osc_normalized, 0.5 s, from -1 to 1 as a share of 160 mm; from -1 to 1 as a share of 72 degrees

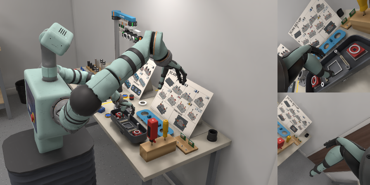R 390 -404 1324, 0 1 -100, 100 0 0, 81, tips 13 -10 103, 18 89 104, 3 90 105. L 434 42 929, 1 0 -100, -100 -9 -1, 55, tips 13 -6 104, 18 -73 105, 3 -74 105. Base. Camera -163 -1120 1746, 44 77 -46, 87 -49 1

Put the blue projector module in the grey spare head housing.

[0.000, 0.000, 0.000, 0.000, 0.000, 0.000, -1.00, 0.000, 0.000, 0.000, 0.000, 0.000, 0.000, 0.000, 0.000, 0.000, -0.096, 0.725, -0.001, 0.001, 0.004, 0.084, -0.37, 0.000, 0.000, 0.000, 0.000, 0.000, 0.000, 0.000, 0.000, 0.000, -0.002, 0.000, 0.000]
